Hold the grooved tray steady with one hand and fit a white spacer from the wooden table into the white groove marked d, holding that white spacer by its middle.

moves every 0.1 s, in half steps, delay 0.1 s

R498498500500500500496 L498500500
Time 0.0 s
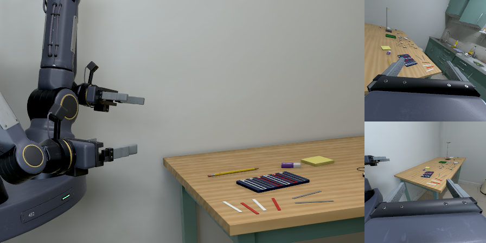C510 R462567560563507578578501437110e388494519 L463560682594509466469477408110e418479685

R509504513498502504500 L511508491504504502500
R523512530493508507500 L528520478508512503500
R542520548489512513496 L547534464512520505500
R555526561484516517500 L561546453517526510496
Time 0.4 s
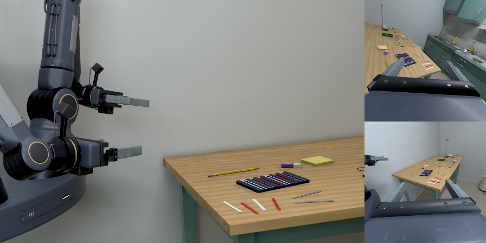C510 R465569564565512575575502434102e390493520 L468563679591512461464480409110e418479686

R560530570482518518496 L569552446519528510500
R560532570482518520500 L569554444519528510496
R562532570482518520496 L569554444521530512500
R560532570482520520500 L569554444521530512496
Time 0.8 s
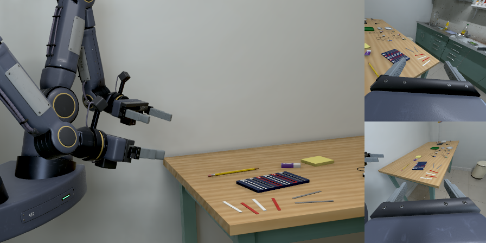C510 R479575579571530564566503425094e397492526 L483574667580524445446489416102e424482692

R558532570482520520496 L569554446521530510500
R560532572482520520500 L571556446521530510496
R560530568482518518496 L567556450519528510500
R558530568482518520500e547490627 L565560450519528510496
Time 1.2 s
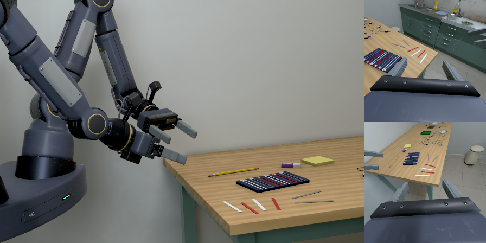C510 R493582594573548549555503416086e409491539 L498586655564539434429496429094e436487695

R551524561484518517496e532492633 L563564450521530510500
R540516548489514513500e520498614 L563566452521530510496
R524510526493508507496 L558570455521530510500
R509502507496504502500 L554572457521528510496
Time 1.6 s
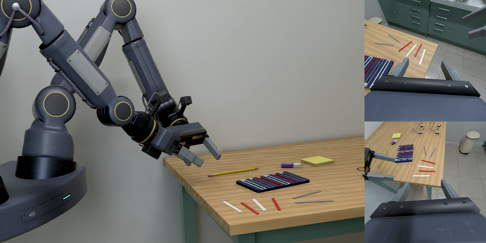C510 R503588605570561537546501411078e417490563 L512600644545553428416499446086e453496695

R500498500498502500496 L546564462519524510500
L532548475513518507496
R496498498500500500496 L517528488508510503500
L505512494504504500496
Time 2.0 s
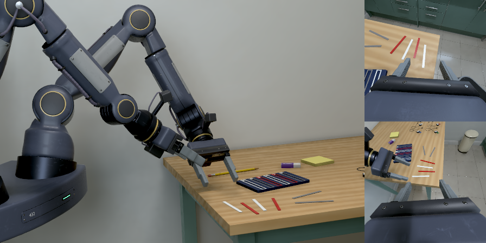C510 R504588606571561535545500411070e417490567 L521613637529564429408499461078e467506689

R496498500500500500496
R498498500 L498498500500500500496
R498498500500500498496
L498498500500500500496
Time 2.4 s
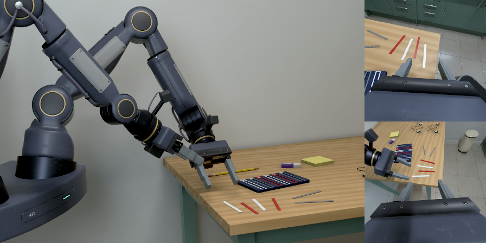C510 R503588606571561535545500411062e417490567 L521614637529564429407500462070e469507688

R496500500500500500496
R498498498 L496498500500500500496
R498498498500500500496
L498498500500500500496
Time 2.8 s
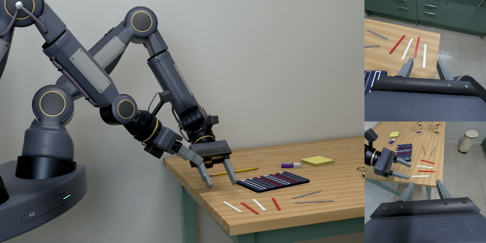C510 R504588606571561535545500411054e417490568 L521614637529564429407499462062e469507688

R498498500500500500496
L498498498500500500496
R498498500500500500496
L498498500500500498496
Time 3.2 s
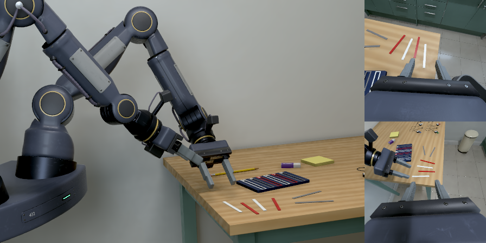C510 R504588606571561535545500411046e417490567 L521614637528564429407499462054e469507688

R496498498500500500496 L498498500
L498498500500500500496
R496498500502500500496 L501502492
R498500500 L508510475500500500496
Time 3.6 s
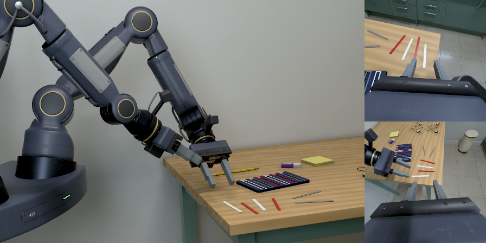C510 R503588606571562535545500411038e417490567 L522614637529564429407500462046e469507688

R498500498500500498496 L516520455
L519526449500500498496
R498498500500500500496 L518526453
L513524467500498498496
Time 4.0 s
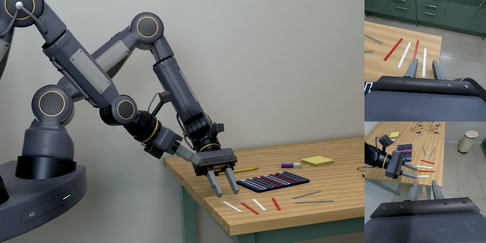C510 R503588606571561535545500411030e417490567 L525619628529564429407500462038e473511686

R498498500500500500496 L506522476
R496498500 L501518490500500500496
R496498500500500500496 L500512496
L498508500500500500496
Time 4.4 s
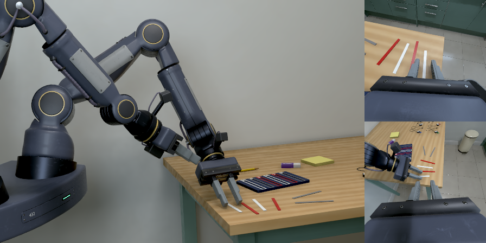C510 R504588606571561535545500411022e417490567 L527623624529564429407500462030e477516684

R498498498500500500496
L498504500502498500496
R498500500500500500496
L498504500502500500496
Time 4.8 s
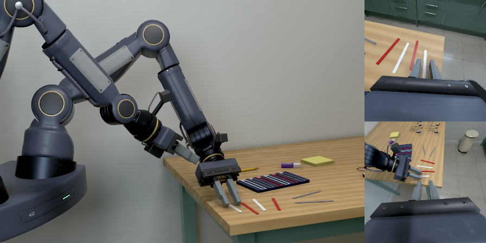C510 R503588606571561535545500411014e417490567 L527624624530564429408500462022e477517684

R498498500500500500496
R498498498 L500504500502500500496
R498498498500500498497
L500504500502500500496
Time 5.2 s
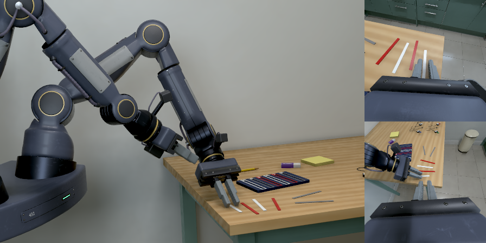C510 R503588606571561535545500411004e417490567 L527624624529564429408500462015e477517684

R498498500500500500497
L498504498500500500497
hold
L498504498502500500497
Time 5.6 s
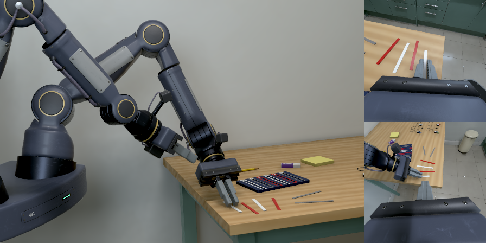C510 R504588606571561535545500411000e417490567 L527624624529564429407500462009e477517684

hold
hold
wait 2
R512506517 L498484500
R529514537e523520552 L502464504500498500500
